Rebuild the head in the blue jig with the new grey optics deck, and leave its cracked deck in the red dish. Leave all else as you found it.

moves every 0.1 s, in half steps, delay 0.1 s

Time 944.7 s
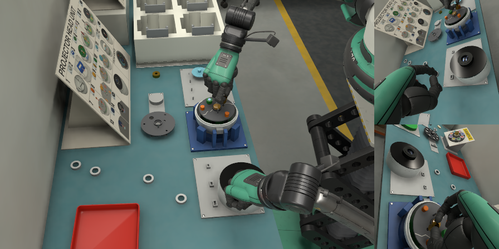C545 R523690466500600500450500413002t518533607i519557608m507544564r490542557l478541552e572647563 L530679370500600500557500418000t533422594i529390621m505460564r490463559l478463554e611676346

R491490523500508500500 L501498536501504502500
R480490548500516500500i501494496 L500498562501506502500
R470496574500524500500 L498498588501506502500
R463500590500528500500e543484542 L499498602503508500500
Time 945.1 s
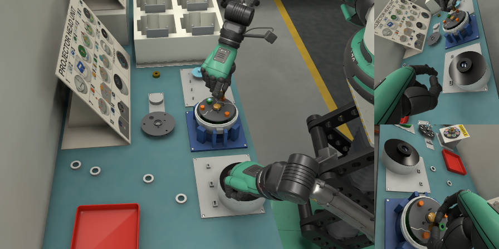C545 R520688474500600500443500418002t518534607i519557608m507545563r490543556l478542551e577646568 L530679380500600500555500416000t533422594i529390621m505460564r490463559l478463554e609676347

R461500597500530500500e545484538 L500498607504510502500
R460500596500530500500e542486532 L500498609503508503500
R460502593500532500500 L500496609503508503500
R467522579500528500500t499506497 L500498609504510502500
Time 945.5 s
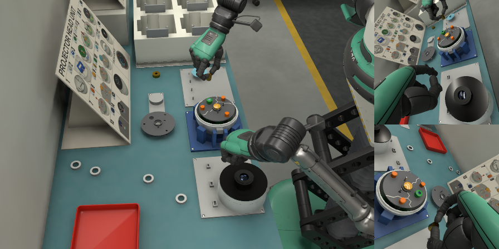C545 R512688495500600500426500433002t518534607i519557608m507545563r490543556l478542551e586642576 L530679403499600501549501413000t533422594i529390621m505460564r490463559l478463554e600676349

R478554558502518499500i500493496 L499498608504510502500
R487578534502508499500t500506497 L499498608504508502500
R495588512i501493496 L500498609504508502500e437520552
R500578503 L500504607504508502500e445522559
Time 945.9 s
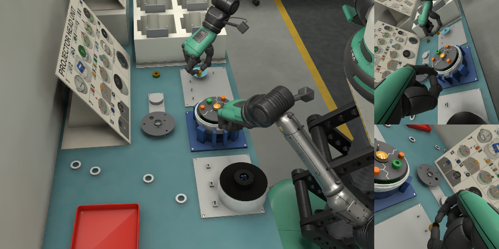C545 R507701506501600500418501443002t518533607i518557608m507545563r490543556l478542551e589647576 L530679426499600503543503410000t533422594i529390621m505460564r490463559l478463554e587679357

R502558499 L500516597503508503500e458522556
R502536499 L499530571503506503500
R503528500 L500546534
R500516500 L501540507
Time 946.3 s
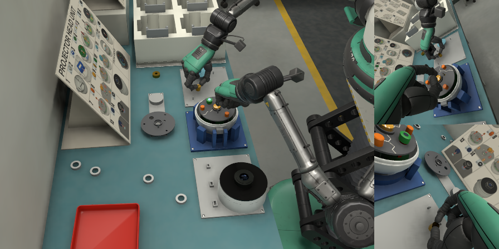C545 R507713506501600500418500442002t518534607i519557608m507545563r490543556l478542551e589650576 L529686445498600504539505408000t533422594i529390621m505460564r490463559l478463554e582683365

L502520499
hold
R502508499
hold
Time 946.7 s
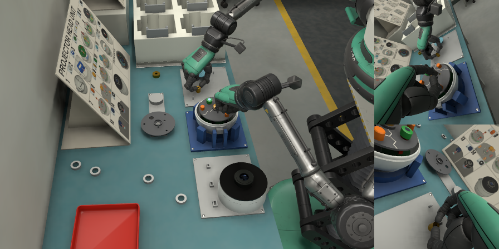C545 R507714506500600500418500442002t518534606i519557608m507545563r490543556l478542551e589650575 L530688445498600505539505408000t533422594i529390621m505460564r490463559l478463554e584684365

hold
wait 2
L497500500
hold
hold
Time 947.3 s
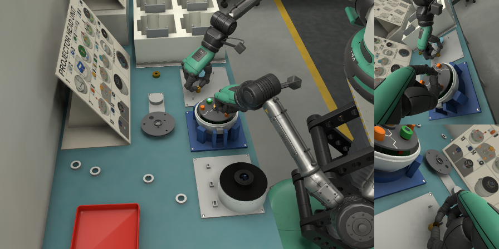C545 R507714506500600500418500442002t518534606i519557608m507545563r490543556l478542551e589650575 L530688444498600505539505408000t533422594i529390621m505460564r490463559l478463554e584684365

hold
R502504499t500503499i501496498
R502500499t500499500i500499500
Ri500501500
Rt500498500i500502500
Rt500497500i500503500
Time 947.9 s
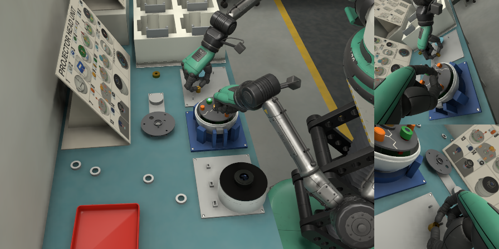C545 R507714506501600500418501442003t518533606i519557608m507545563r490543556l478542551e588650575 L529689444498600505539505408000t533422594i529390621m505460564r490463559l478463554e584684365

Rt500497500i499504500
Rt500497500i499506500m500499504r500499502l501498502
R500494500t500499500m500498507r500498506l501498503 L500502500
R500476500m500499508l501498506 L500514503
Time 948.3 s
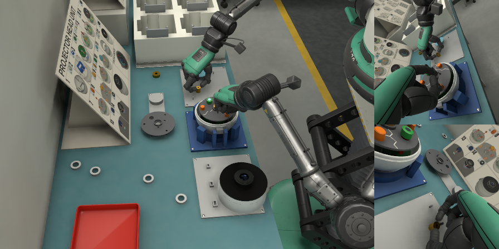C545 R507714506501600500418501442009t518529606i518563608m507544565r490542558l478540552e588650575 L529688444498600505539505408000t533422594i529390621m505460564r490463559l478463554e584684365

R500452500m500500506r500499503 L498526507
R500426500m500500505r500500502l500499503e502470509 L498530507
R502410496r500500502l500500502e499466508 L498528504
R514418473l500500502e493476501 L501526504
